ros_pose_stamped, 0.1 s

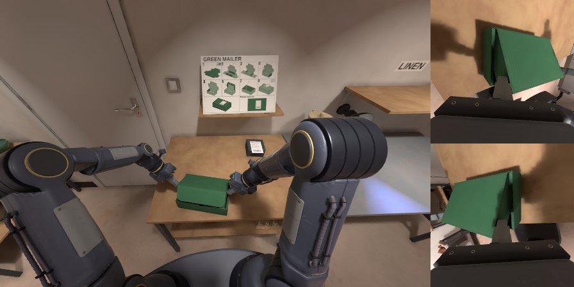R 383 -126 151, 15 47 -87, -26 -83 -49, 0. L 460 126 152, -14 -47 -87, -26 -83 49, 0. Base. Camera 54 -11 767, 73 -10 -68, -13 -99 0
right_pose: {position: {x: 0.3835, y: -0.1263, z: 0.1510}, orientation: {x: -0.956, y: 0.146, z: -0.042, w: 0.252}}
right_gripper: {position: 0.0000}
left_pose: {position: {x: 0.4598, y: 0.1264, z: 0.1517}, orientation: {x: 0.956, y: -0.145, z: -0.035, w: 0.253}}
left_gripper: {position: 0.0000}
base: {forward: 0.0000, left: 0.0000, turn_left: 0.000}

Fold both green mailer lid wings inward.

right_pose: {position: {x: 0.3714, y: -0.1193, z: 0.1204}, orientation: {x: -0.955, y: 0.144, z: -0.039, w: 0.255}}
right_gripper: {position: 0.0004}
left_pose: {position: {x: 0.4459, y: 0.1267, z: 0.1209}, orientation: {x: 0.955, y: -0.146, z: -0.039, w: 0.256}}
base: {forward: 0.0001, left: 0.0000, turn_left: 0.000}
